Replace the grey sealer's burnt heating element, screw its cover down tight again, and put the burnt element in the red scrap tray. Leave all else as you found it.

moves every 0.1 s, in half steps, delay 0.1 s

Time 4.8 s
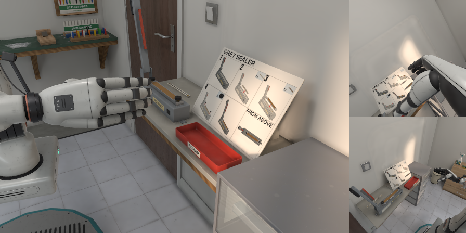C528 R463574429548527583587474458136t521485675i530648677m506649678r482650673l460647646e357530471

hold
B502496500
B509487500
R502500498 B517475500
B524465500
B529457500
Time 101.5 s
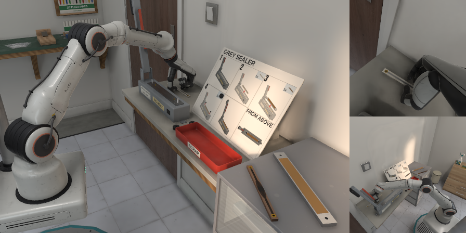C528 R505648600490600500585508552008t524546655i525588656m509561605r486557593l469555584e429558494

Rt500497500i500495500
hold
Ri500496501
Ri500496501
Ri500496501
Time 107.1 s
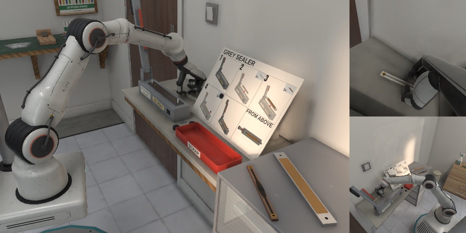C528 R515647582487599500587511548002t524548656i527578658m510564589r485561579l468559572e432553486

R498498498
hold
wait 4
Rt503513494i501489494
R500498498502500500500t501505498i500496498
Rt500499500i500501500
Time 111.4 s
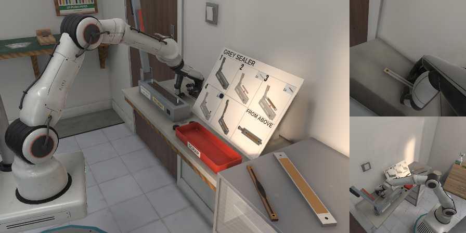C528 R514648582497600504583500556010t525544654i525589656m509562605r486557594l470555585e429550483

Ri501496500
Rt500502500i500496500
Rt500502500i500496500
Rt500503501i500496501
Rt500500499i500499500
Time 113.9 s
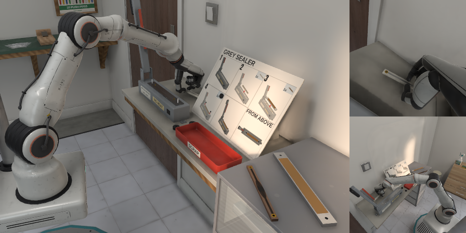C528 R514643582497600504583500556002t524550654i526581656m509564589r485560580l469559572e427548482

hold
hold
R498486498
R498472498
R498450498
R497438495
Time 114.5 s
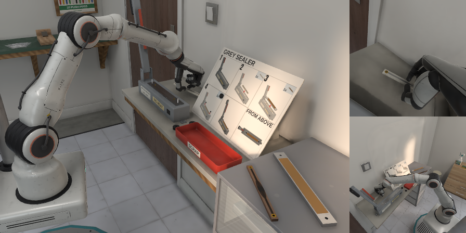C528 R514640582497600504583500556002t524550654i526581656m509564589r485560580l469559572e427548481

R487426485
R476428470
R459446454502504500500
R447470442502508502500
R441486434502510502500
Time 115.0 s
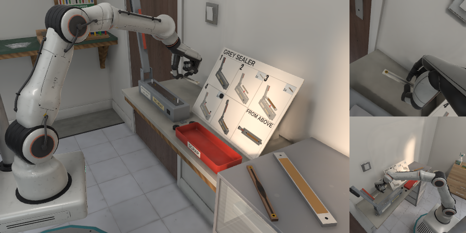C528 R509623577497600506584499555002t524550654i526581656m509564589r485560580l469559572e420541473

R439494432501510504500
R439498432501508504500
R442500436499508504500
R449508444499508504500
R462516457t503512494
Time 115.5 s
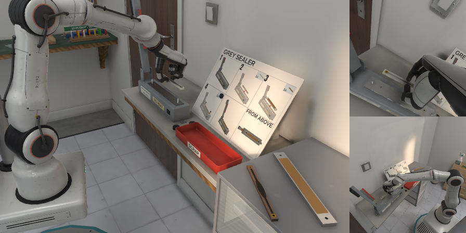C528 R493622559496600509588499547002t524550654i526581656m509564589r485560580l469559572e405533456

R481522475
R493522492498500502500
R498514498
hold
hold
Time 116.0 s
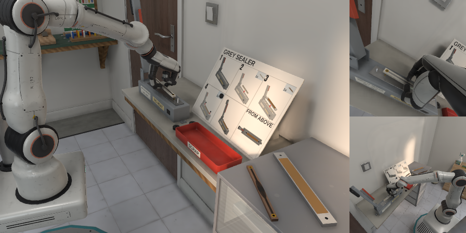C528 R488627554496600509589500545002t525549654i527581656m509564589r485560580l469559572e402531452

hold
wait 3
R500500498
R500502498498498498500
R498502498497496497500
R498502500495496497500
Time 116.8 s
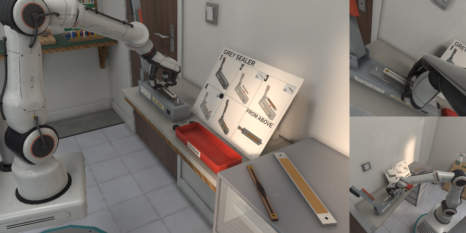C528 R488627554496600507589500546002t525549654i527581656m509564589r485560580l469559572e402532452

R500504500
R498506498
R498504498
R498502498
R498504498
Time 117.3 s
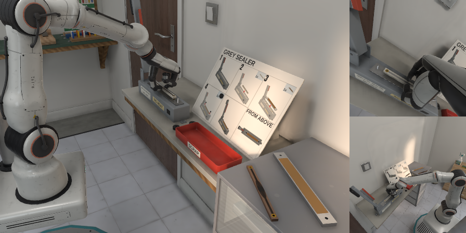C528 R488629554497600505588500547002t525549654i527581656m509564589r485560580l469559572e403532453

R498504498
R500504498
R500504498
R501504496
hold
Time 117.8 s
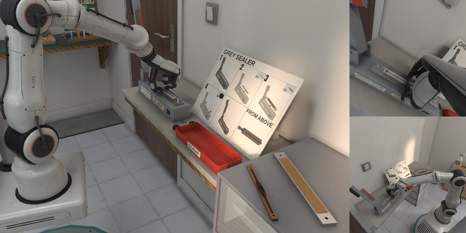C528 R488630554497600505588500548002t525549654i527581656m509564589r485560580l469559572e403532454

R498498498
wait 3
Rt501506498i501494497
Rt501500500i500499500
Rt500499500i500501500
Rt500498500i500502500
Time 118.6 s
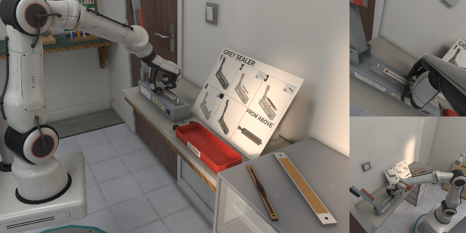C528 R488631554497600505588500547002t525549654i527581656m509564589r485560580l469559572e403532454

Rt500498500i500503500
Rt500497500i500503500
Rt500495500i499507500m500498506r500500504l501498504
Rt499496500m500497510r500498505l500498505
Rt499498500i498504500m500497511r501496506l501497505
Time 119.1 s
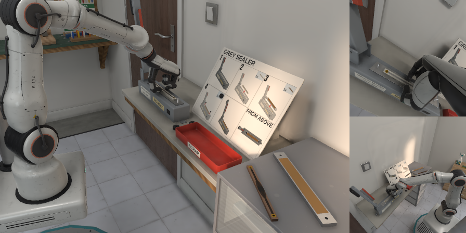C528 R488631554497600505588500547009t525545654i526586657m509564590r485560581l469558573e403532454

Ri499501500m500500509r500498507l501499506
Rm500501506r500499506l501499505
Rm500500503r500500506l501500505
Rm499500502r500500503
Rr500500502l500500502
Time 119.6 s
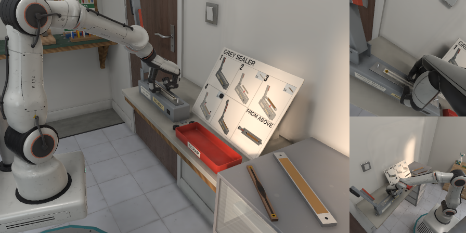C528 R488631554497600505588500547012t524543654i525590657m509562604r486557591l470555582e403532454

Rr500500501l500500501
R500492498t499494500i499506500
R500480498t499490501i499510500
R505468487
R515462470t500495500i499504500
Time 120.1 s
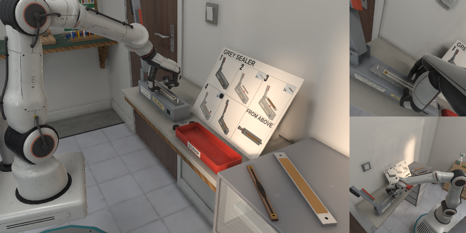C528 R488628554497600505588500547023t524536655i524598657m508562605r486557593l470555584e403532453

R531466449500502500500
R547482426498506500500
R556494410498506500500
R557496406498506500500
R557496406498508500500
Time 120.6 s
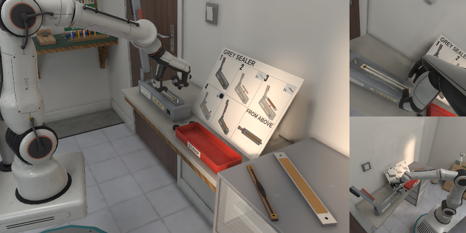C528 R499623536497600505590500545027t524533655i523600657m508562605r486557593l470555584e400531447

R557496406498508498500
R557496406498506498500
R557496406498506500500
R557496406496508499500
R557496406497508497500
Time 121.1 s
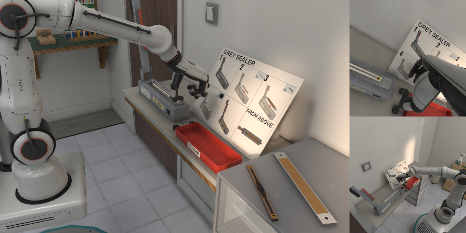C528 R514622510497600505592501539027t524533655i523600657m508562605r486557593l470555584e399531444

R557496408498508498500
R557498406498508500500
R557498406496506499500
R557496408497506497500
R557496408497508497500
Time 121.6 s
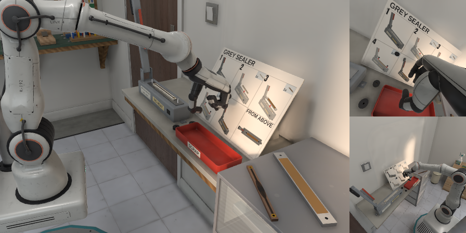C528 R530622485498600504594501533027t524533655i523600657m508562605r486557593l470555584e404531444

R555496405497508497500
R555498407498506498500
R556496410498506498500
R557496408496508499500
R555496407496508499500
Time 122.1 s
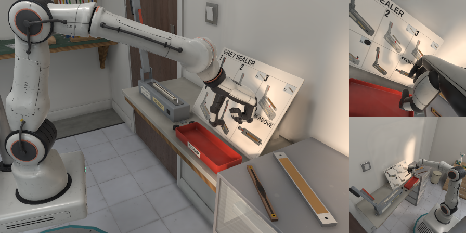C528 R545621460499600503596500527027t524533655i523600657m508562605r486557593l470555584e414533442

R555498407498508498500
R555498407498508498500
R555496407498506498500
R555496407497506497500
R554496409497508497500
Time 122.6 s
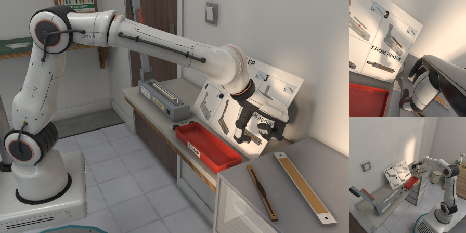C528 R561620434499600502598501521027t524533655i523600657m508562605r486557593l470555584e428538436

R554496409498508498500
R554496409498506498500
R554496411498506498500
R547506422497506497500
R535522440
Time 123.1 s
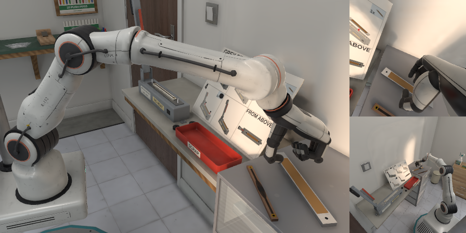C528 R576620409499600501599501515027t524533655i523600657m508562605r486557593l470555584e444548427

R520532463498502498500
R507530487
R500520500
hold
hold
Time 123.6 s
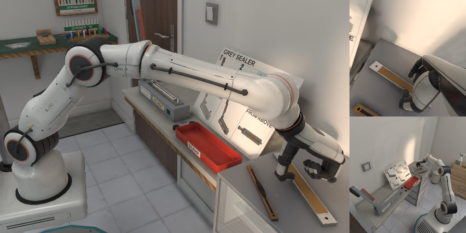C528 R580627403499600500599500514027t524533655i523600657m508562605r486557593l470555584e451554423

R498496502
hold
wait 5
R495498503
hold
hold
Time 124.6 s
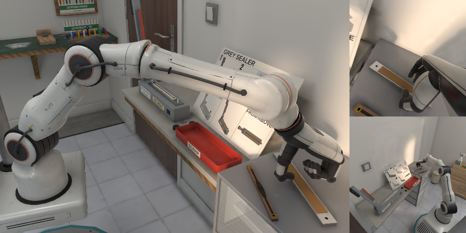C528 R580627403500600500599500514027t524533655i523600657m508562605r486557593l470555584e450553423

hold
R498504502500502500500
R497512503500504500500
R497516503
R498514502
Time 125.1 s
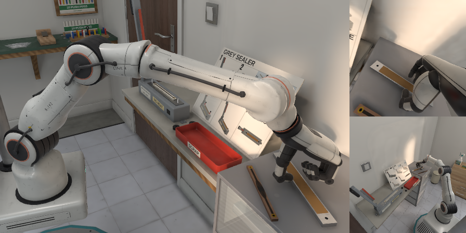C528 R580629403500600500599500512027t524533655i523600657m508562605r486557593l470555584e450553424

R496516501
R498516500
R498512500
R498508502
R498504502
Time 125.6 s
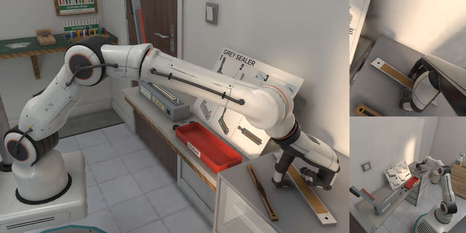C528 R580633403500600500599500512027t524533655i523600656m508562605r486557593l470555584e450553423

hold
hold
Rt500506500i500498500
Rt501511500i501492500
Rt501513500i502489501
Ri501489501
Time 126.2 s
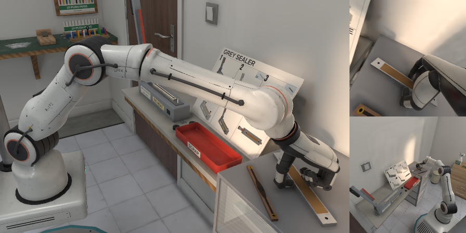C528 R580634403500600500599500512016t524541655i524595656m508562605r486557593l470555584e450553424

Rt500497499i500500499
Rt500500497i500498497m501500496r500500496l501501497
Rt500505496i501495496m501500495l501501496
Rt500505498m500500495r500500496
Rt501508499i501493499m500500495r500500496l501501496
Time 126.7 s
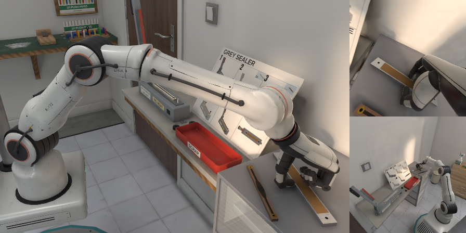C528 R580634403500600500599500512014t524541653i525592655m509562601r486557590l470556581e450553424

Ri501493499m500500496r500500496
Rt501507498m500500496r500501496l500501497
Rt501508498i501492498m500500496r500501496l500501497
R498498500m500500496r500501496l500501497
R498494500m500500496r499501496l500501497
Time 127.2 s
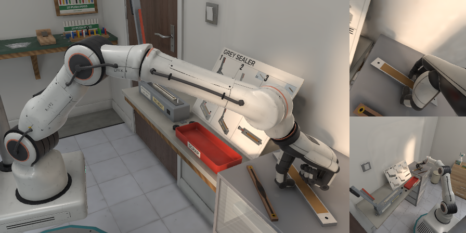C528 R580634403500600500599500512014t524542654i524592656m509562594r486558584l470558576e450553424

R498488500
R498482502t501508497m500502498r499502498l500501498
R498478502
R498478502
R498478500m500501499r500502499
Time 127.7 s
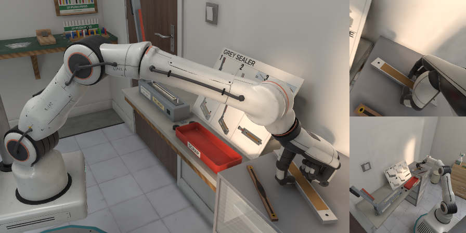C528 R580631403500600500599500512015t524542654i524592656m509564590r486560580l469560573e450553424

R498480500
hold
hold
hold
R492492510
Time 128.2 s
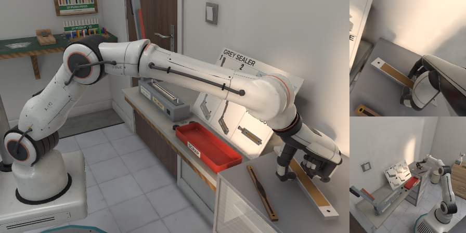C528 R580628403500600500599500512015t524542654i524592656m509564589r486561579l469560572e449553424

R481486522
R468480536
R459476546
R451472557
R445468564
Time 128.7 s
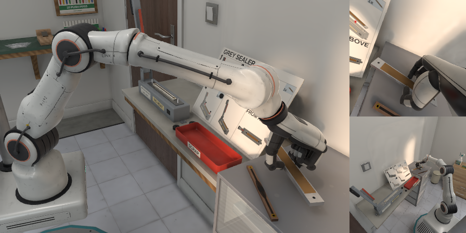C528 R573624412501600500599499512015t524542654i524592656m509564589r486561579l469560572e443547427

R443466567
R445468566
R445468566
R445468566
R443470565
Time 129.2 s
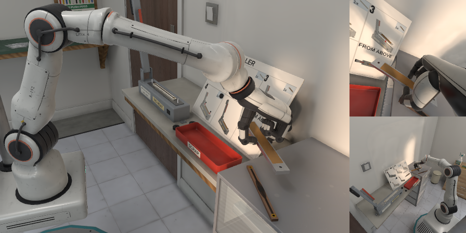C528 R558616430501600500599499512015t524542654i524592656m509564589r486561579l469560572e426537435

R443472565
R444476570502496502500
R446480572502494502500
R447486575502492502500
R449488575502490502500
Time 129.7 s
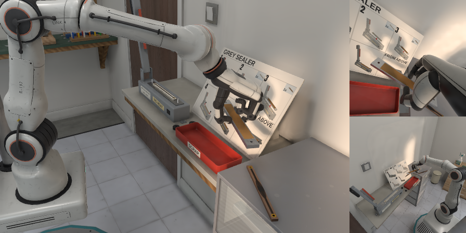C528 R543610449501600500599499515015t524542654i524592656m509564589r486561579l469560572e410532440

R452494573500490502500
R451496575502492502500
R451498577502492502500
R451498577502492502500
R451498577502490502500
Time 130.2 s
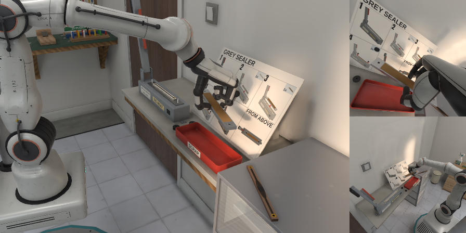C528 R530609470501600500597499522015t524542654i524592656m509564589r486561579l469560572e399530441

R451498575502490502500
R451498575502492502500
R451498575502492502500
R451498575502492500500
R453498576502492500500
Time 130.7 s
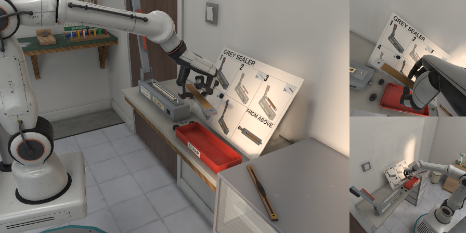C528 R517610491500600499595500530015t524542654i524592656m509564589r486561579l469560572e392530440

R455496578502490502500
R457498577502490502500
R458500579502490500500
R458500579502492500500
R460498579502492502500
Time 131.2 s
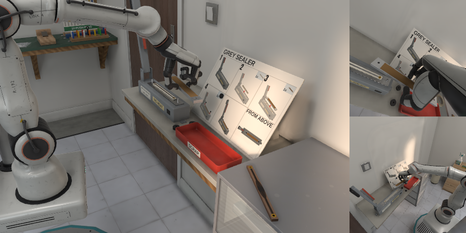C528 R505609513501600499593500538015t524542654i524592656m509564589r486561579l469560572e391530439

R460496581503492503500
R462498582504490501500
R462500582502490500500
R462498580502492500500
R462500580502492500500
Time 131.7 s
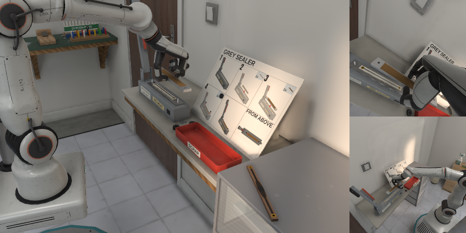C528 R495609536500600499589500545015t524542654i524592656m509564589r486561579l469560572e395530443

R465512576502492500500
R469526567502494500500
R479544542
R490552516
R498546500
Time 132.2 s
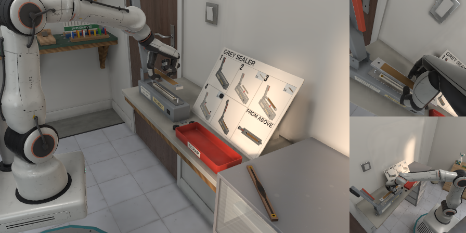C528 R488617553501600499587500549015t524542654i524592656m509564589r486561579l469560572e401531451

R501530496
R501514496
hold
hold
hold
hold
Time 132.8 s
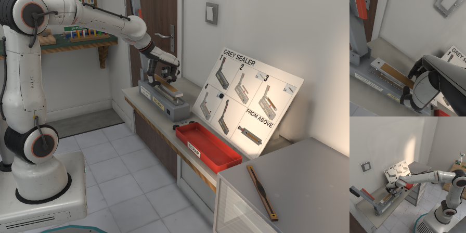C528 R488623553500600500587500549015t524542654i524592656m509564589r486561579l469560572e402531452

hold
R498498498
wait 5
R501498494
hold
hold
hold
R500500498
R500504498500498502500
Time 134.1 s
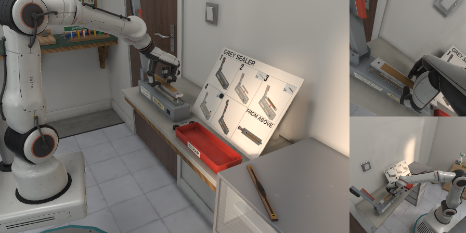C528 R488623552500600500587499549015t524542654i524592656m509564589r486561579l469560572e401531452

R500506498
R500506498500500500500
R498504498
R498504498t500507498i501491496
R499504496
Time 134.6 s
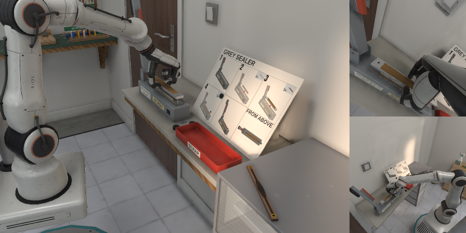C528 R488625553500600500587500550015t524542654i524592656m509564589r486561579l469560572e402532453

R499504496
R500504498
R500506498
R498508498
R498508498
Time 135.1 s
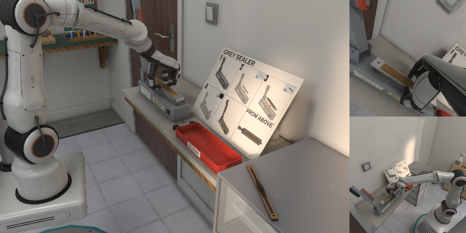C528 R488627552500600500587500550015t524542655i525592656m509564589r486561579l469560572e402532453

R500508498
R500508498
R498510498
R498512498
hold
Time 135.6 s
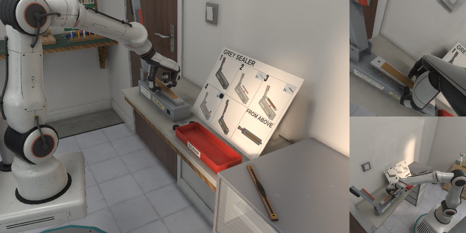C528 R488629553500600500587500550015t524541654i525591655m509564589r486561579l469560572e403532454

R500498498500500500500
hold
hold
hold
hold
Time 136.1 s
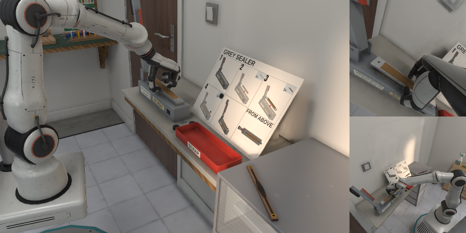C528 R488629553500600500587500549015t524541655i525591655m509564589r486561579l469560572e403532454

hold
R498494498
R498490498
R498488498
R498486498i501493497
R500486498
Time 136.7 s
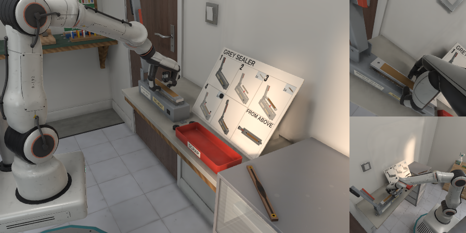C528 R488628553500600500587500549015t524541655i525591655m509564589r486561579l469560572e403532454

R500484498
R498486498
R498486498
R498486498
R501486496t501509497
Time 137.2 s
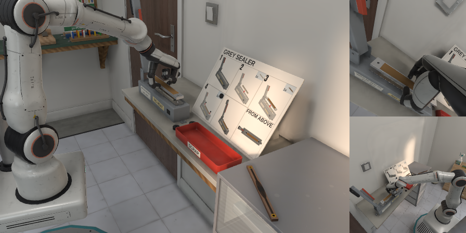C528 R488625553500600500587500550015t524541655i525591655m509564589r486561579l469560572e402532453

R501488496
R500488498
hold
hold
hold
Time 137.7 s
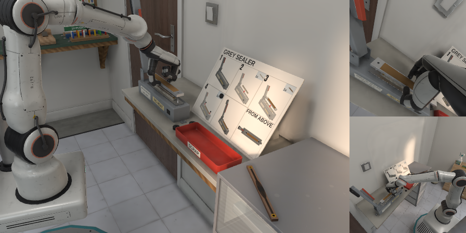C528 R488622553500600500587500549015t524541655i525591655m509564589r486561579l469560572e402531452

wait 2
R498500498
R499504496498502500500
R499508496
R498508498498502498500
R498506498
